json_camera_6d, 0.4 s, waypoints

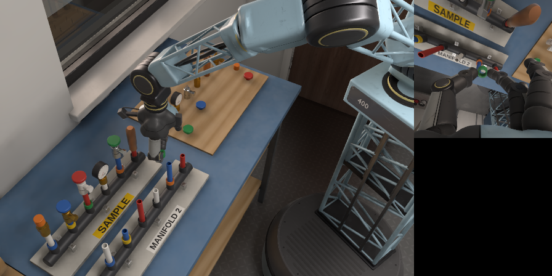R -131 33 1219, -2 65 76, 16 -74 65, 18, tips 0 -23 176, 30 95 176, 0 19 178, -30 99 175. Base. Camera 1154, 2 -66 -75
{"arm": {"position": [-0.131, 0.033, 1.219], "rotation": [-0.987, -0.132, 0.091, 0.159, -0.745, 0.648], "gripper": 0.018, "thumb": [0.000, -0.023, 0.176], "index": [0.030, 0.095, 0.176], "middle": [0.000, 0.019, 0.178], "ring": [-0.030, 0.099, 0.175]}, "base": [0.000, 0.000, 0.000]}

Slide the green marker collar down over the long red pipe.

{"arm": {"position": [-0.171, 0.110, 1.124], "rotation": [-0.944, 0.239, -0.229, -0.331, -0.713, 0.619], "gripper": 0.005, "thumb": [0.000, -0.013, 0.173], "index": [0.030, 0.095, 0.176], "middle": [0.000, 0.004, 0.172], "ring": [-0.030, 0.098, 0.175]}, "base": [0.000, 0.000, 0.000]}
